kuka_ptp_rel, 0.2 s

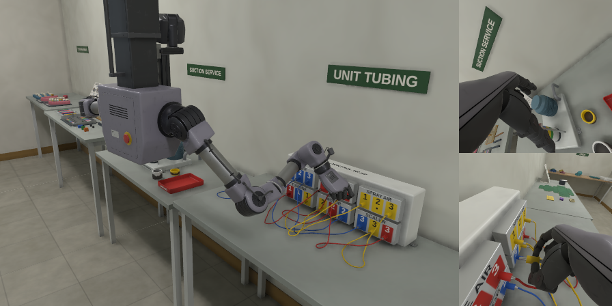R joints 17 35 95 -3 -98 109, 508 -584 151, 45 -5 -89, -28 -95 -9, 2, tips 15 34 108, 22 57 109, 5 45 62, -12 43 56, -28 40 51. L joints -2 81 131 36 -77 46, 469 482 298, 9 33 -94, -98 -12 -14, 96, tips 15 12 123, 26 -105 124, 5 -106 125, -16 -106 122, -40 -102 103. Torso joints 460. Base. Camera -698 -1122 730, 69 66 -31, 69 -72 1

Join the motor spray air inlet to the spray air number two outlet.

R: PTP_REL {A1 -0.99, A2 5.77, A3 -4.97, A4 5.51, A5 5.21, A6 1.94}
R: GRIP(0.0)
R: SET_thumb({thumb_x 0.4, thumb_y 1.2, thumb_z -0.6})
R: SET_index({index_x 0.0, index_y -1.1, index_z -0.5})
L: PTP_REL {A1 0.08, A2 -0.25, A3 0.09, A4 -0.08, A5 -0.22, A6 -0.12}
